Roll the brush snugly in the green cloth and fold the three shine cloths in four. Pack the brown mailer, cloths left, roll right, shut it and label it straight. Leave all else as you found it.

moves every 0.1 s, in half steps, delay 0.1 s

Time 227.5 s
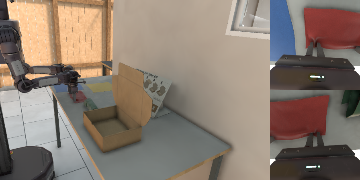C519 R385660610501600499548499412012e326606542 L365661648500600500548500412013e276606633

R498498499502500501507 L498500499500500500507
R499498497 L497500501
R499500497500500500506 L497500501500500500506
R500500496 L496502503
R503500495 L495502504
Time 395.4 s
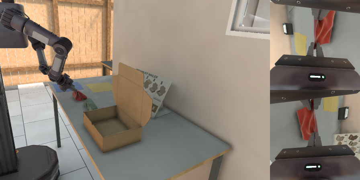C519 R386643620557566548558426534003e392543545 L375643639571566526443575466008e288564682

R477516488502500496500e486526501 L479516489502500496500
R479516489502500496500e482528499 L480516487
R480516487502500496500e481530497 L478516486502500496500
R480516487503500495500e480530496 L480516487502500496500
R480518487e477532497 L479518489502500496500
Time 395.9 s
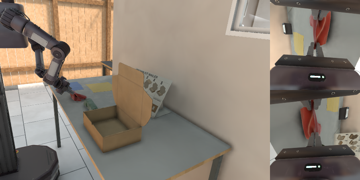C519 R381648617559564550556423532003e387550545 L369647636572564527445577468008e288567678

R479516489502500496500e478530495 L479518489502500496500
R479516489502500496500e477530492 L481516490
R479516489e480526491 L482516488
R481514490e483520493 L479516489
R483514489e483518493 L481514490
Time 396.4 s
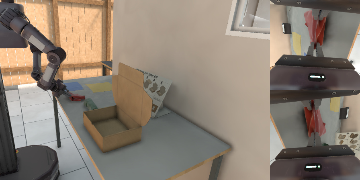C519 R376652614560562550554422532003e381558544 L364653633574562528446578468008e287570674

R482514490e484518491 L482514490
R484514491e484516491 L483514489
R484512491e484516491 L484512491
R486510492e485514490 L488510493
R489510492e487512491 L488510493
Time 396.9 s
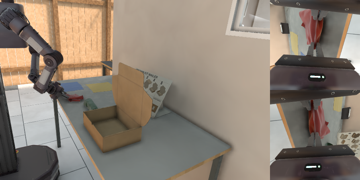C519 R372656612561562550554422531003e377563541 L360656631574562528446578468008e286572671

R491506495
R496500498
hold
hold
hold
R498498499500500500508 L498498499501500498510
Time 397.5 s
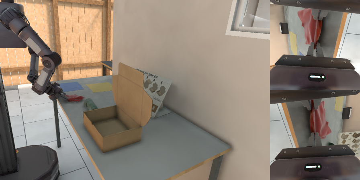C519 R371658611560562550554422531003e376563541 L359657630574562528446578468008e286572671

R501496498500500500519e499502486 L498496499501500498514
R501494498e497504480 L500494500
R499494497e497502485 L500494500502500501500
R500496500
hold
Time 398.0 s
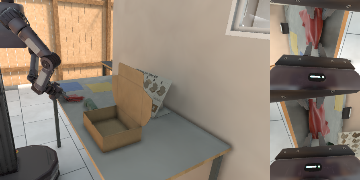C519 R371657611560562550554422531022e375564538 L359657630574561528446579469022e286572670

hold
hold
L498498499
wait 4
L500500500
hold
hold
hold
